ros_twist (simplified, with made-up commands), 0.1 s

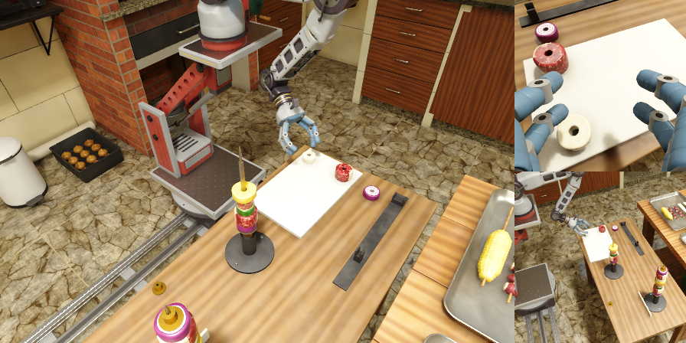R 591 -81 107, 74 -34 -58, -41 -91 0, 70, tips 19 -43 147, 18 43 147, -18 42 147, -18 -43 147. Base. Camera 1068 -861 826, -49 55 -68, 77 63 -4

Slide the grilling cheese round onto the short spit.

twist: {linear: {x: -0.017, y: 0.109, z: -0.053}, angular: {x: 0.01, y: 0.01, z: 0.09}}
gripper: {position: 0.070}
thumb: {thumb_x: 0.000, thumb_y: 0.000, thumb_z: 0.000}
index: {index_x: 0.000, index_y: 0.000, index_z: 0.000}
middle: {middle_x: 0.000, middle_y: 0.000, middle_z: 0.000}
ring: {ring_x: 0.000, ring_y: 0.000, ring_z: 0.000}
cmd_vel: {linear: {x: 0.000, y: 0.000}, angular: {z: 0.00}}
